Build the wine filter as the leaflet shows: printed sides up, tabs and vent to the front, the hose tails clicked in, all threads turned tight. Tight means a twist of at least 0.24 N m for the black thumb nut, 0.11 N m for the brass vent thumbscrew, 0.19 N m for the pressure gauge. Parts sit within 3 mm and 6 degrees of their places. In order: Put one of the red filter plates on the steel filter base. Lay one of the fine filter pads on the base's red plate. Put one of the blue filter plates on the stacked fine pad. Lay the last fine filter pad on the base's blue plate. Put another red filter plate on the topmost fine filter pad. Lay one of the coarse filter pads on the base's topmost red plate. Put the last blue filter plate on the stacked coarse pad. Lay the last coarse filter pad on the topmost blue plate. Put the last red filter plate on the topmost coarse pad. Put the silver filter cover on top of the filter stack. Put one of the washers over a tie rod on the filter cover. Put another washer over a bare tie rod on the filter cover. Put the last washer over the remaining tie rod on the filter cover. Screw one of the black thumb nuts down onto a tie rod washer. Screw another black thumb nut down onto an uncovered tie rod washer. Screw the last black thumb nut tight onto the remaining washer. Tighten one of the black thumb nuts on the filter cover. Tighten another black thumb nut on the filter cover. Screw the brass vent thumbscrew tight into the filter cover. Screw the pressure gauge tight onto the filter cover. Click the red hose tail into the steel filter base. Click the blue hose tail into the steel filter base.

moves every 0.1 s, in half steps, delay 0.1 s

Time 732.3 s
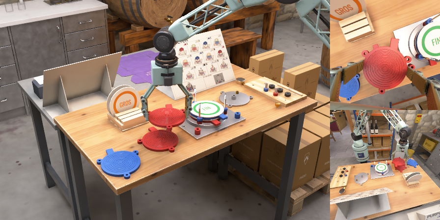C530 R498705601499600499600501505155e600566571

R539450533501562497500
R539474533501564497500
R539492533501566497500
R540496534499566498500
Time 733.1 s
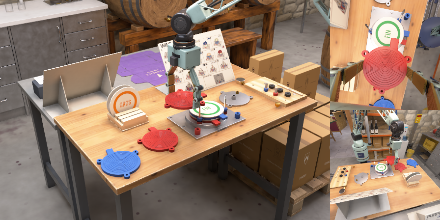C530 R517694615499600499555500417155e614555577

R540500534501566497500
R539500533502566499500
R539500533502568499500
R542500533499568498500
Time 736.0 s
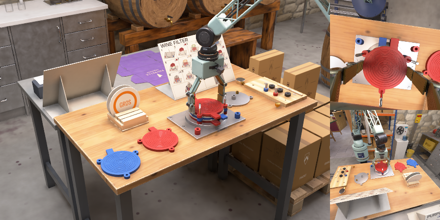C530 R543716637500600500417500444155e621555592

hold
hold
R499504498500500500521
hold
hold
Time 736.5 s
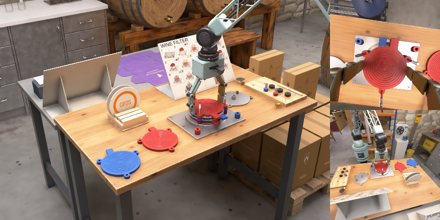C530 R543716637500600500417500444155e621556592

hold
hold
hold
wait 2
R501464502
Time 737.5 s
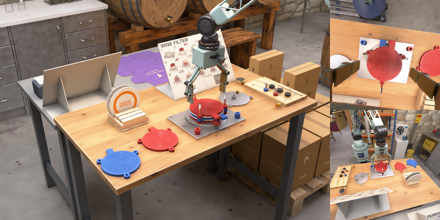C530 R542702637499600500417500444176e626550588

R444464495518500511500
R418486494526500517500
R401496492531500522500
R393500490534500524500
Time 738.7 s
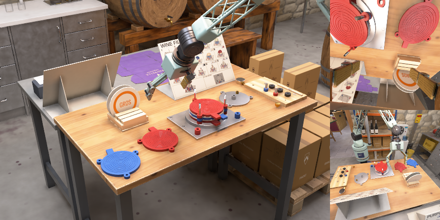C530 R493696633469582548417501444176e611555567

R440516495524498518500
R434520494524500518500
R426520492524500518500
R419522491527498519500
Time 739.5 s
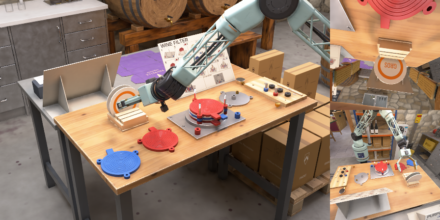C530 R462705631452553571417500444176e588576559

R472508495
hold
hold
hold
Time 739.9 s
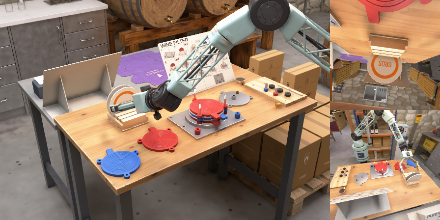C530 R457706630450544574417500444176e581584556

hold
hold
hold
R485512522
R469526543
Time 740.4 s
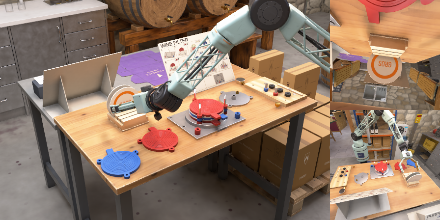C530 R456706630449544574418500443176e581584556

R465534552
R472524544
R483514526
hold
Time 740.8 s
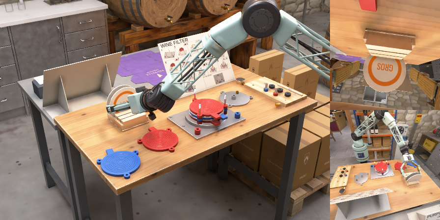C530 R450712640450545574417500444176e576592562

hold
R500500500501500502477
hold
hold
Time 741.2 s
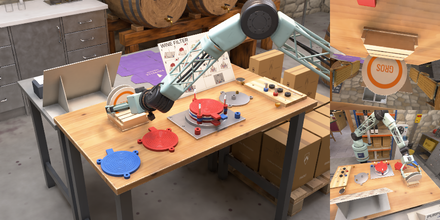C530 R449713641449544574417500444176e576593563

hold
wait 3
R500500500500500500494
hold
hold
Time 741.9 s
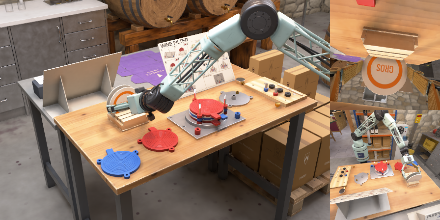C530 R449712641449544574417500444157e576594563

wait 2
R500466500
R502432499
R511418499496500498500
R519434501493500495500
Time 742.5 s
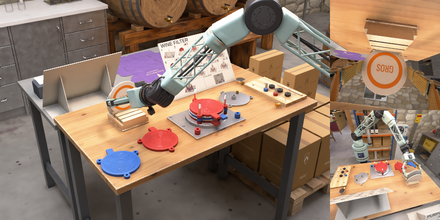C530 R450703641449543574417500444157e578589562

R539452500485500490500
R556470500476500482500
R563484501472500479500
R561488498470500480500
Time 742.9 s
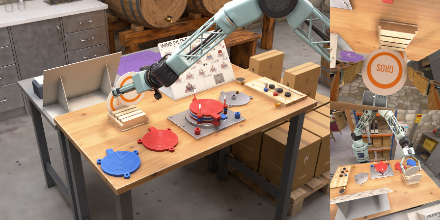C530 R459693641453556568418500443157e589576563

R561490498472502479500
R562492499472502479500
R559492499473502481500
R560492500473502481500
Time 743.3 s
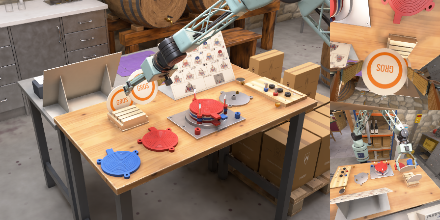C530 R472691640461573556418500443157e599565567

R562492499472500479500
R565492497469500478500
R572490498468500477500
R577490498466500476500
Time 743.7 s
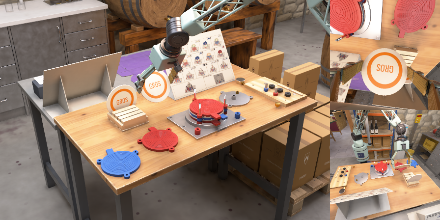C530 R486689640472587541418500443157e607559572

R581490497461502472500
R583490496457500469500
R576498496462500473500
R568504498470500480500
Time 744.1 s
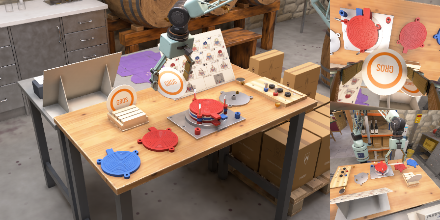C530 R506686639490599514418499443157e614557582

R572512498472500479500
R581516497469500474500
R590518497463500471500
R597520497456500468500
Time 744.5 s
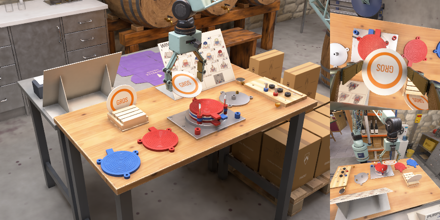C530 R521688638502600496418500443157e615558588

R597524497453500467500
R587526499456500468500
R561530498470500476500
R534534499485500486500
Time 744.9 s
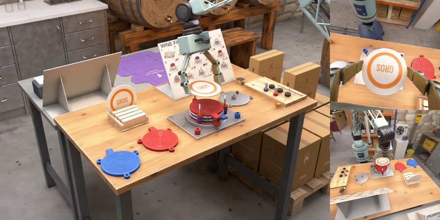C530 R540693638521592468418499443157e613567603

R515524498
hold
R500500500
hold
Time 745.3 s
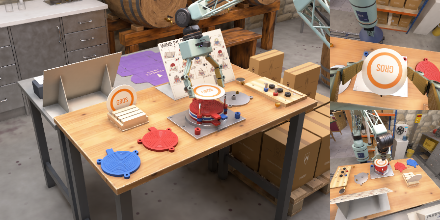C530 R543696637525590464418500443157e611572607

hold
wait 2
R500524500
R500550500
R500566500
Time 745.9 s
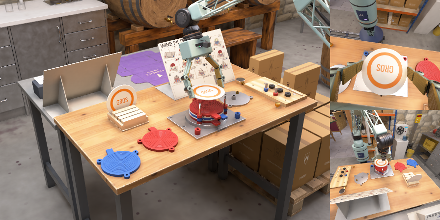C530 R543698637525590464418500443157e610573607

R500562500
R500550500
R500532500
R500522500
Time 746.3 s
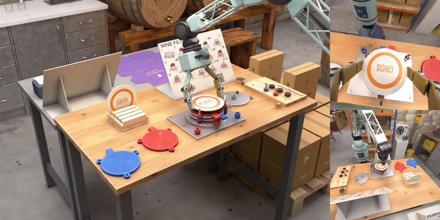C530 R543712637526589463418500443157e606578610

R500518500
hold
R500504500
hold
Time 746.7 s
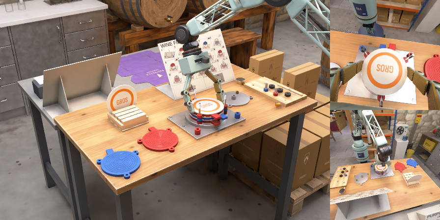C530 R543715637526590464418501443157e605579610

hold
R500504500501500502518
hold
hold
hold
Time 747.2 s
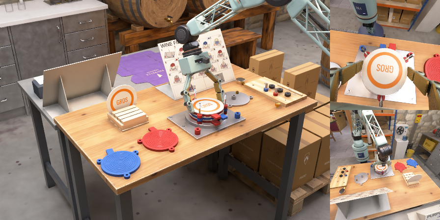C530 R543715637525590464418501443165e605579610

hold
hold
hold
hold
R500464500
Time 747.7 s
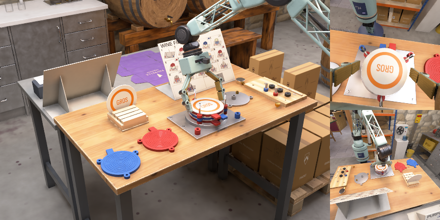C530 R543716637525590464418500443176e606579610

R500430500
R501408497
R494416494498498501500
R484434484496488505500
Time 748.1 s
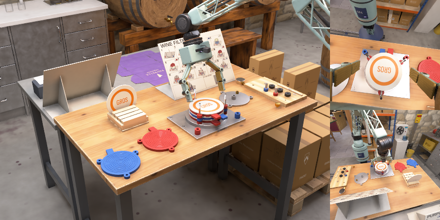C530 R543701637524590465418500443176e609573608

R471456473496474509500
R457480460495462515500
R448490449494454517500
R446494450493450520500
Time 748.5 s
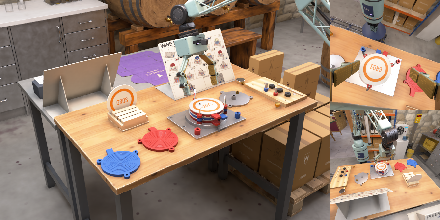C530 R535692630523592468433491426176e610570602

R450494453494452522500
R447494452496456521500
R442494448495458519500
R441500446497456518500
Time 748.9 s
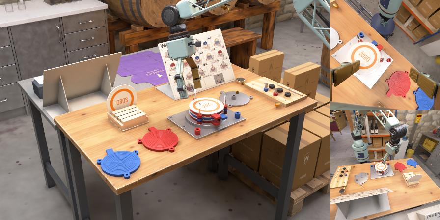C530 R523691619521594472467480408176e605570594

R444508447497454518500
R443516445497454518500
R441524446498452520500
R442526448498452520500
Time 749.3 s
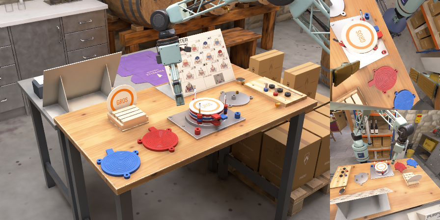C530 R510693607518596477506476403176e599572586

R443524449498452517500
R443524449498452517500
R444526447498450517500
R444524447499450519500
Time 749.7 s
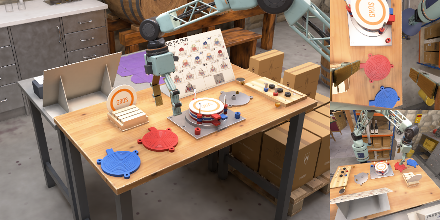C530 R498698595515597482545477414176e592577578

R441526446501450518500
R441526446500448516500
R440528447501448513500
R442526448502450512500
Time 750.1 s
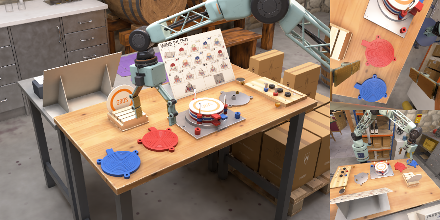C530 R484704584511598487578483440176e585582570

R441526446503450514500
R441526446502448515500
R441526446502448512500
R440526447504448511500
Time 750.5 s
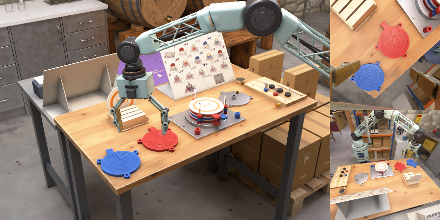C530 R472710572508599492597491477176e578590561

R441528446504448511500
R441528446504448511500
R442526448506450510500
R451522454505458509500
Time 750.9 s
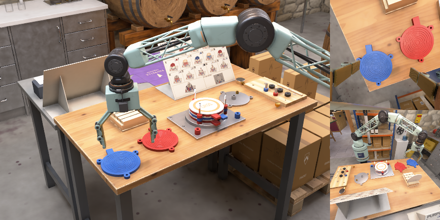C530 R459716560504600497598497518176e570600552

R461516467502468508500
R478510482501484506500
R494504497500496504500
hold
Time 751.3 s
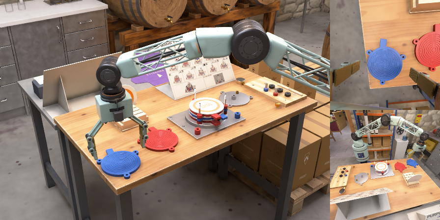C530 R452719553501600500593499537176e566608547

hold
hold
R500498500
hold
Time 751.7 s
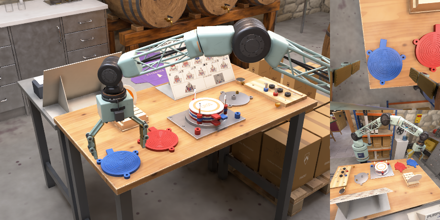C530 R452719554500600500593500537176e566607547

hold
hold
R500526500
R500552500500500500496
R500564500
